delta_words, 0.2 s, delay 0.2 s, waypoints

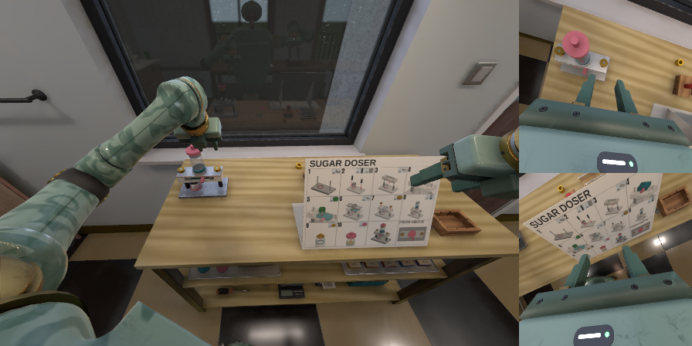R 330 225 226, 8 87 48, 98 1 -19, 60. L -163 303 464, -4 86 51, 100 0 9, 36. Base. Camera 571, 0 67 75, 100 0 0

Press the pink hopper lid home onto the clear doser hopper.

R right 0 tipaway 0 L right 62 up 8 near 44 cw 16 tipright 1 B500500500
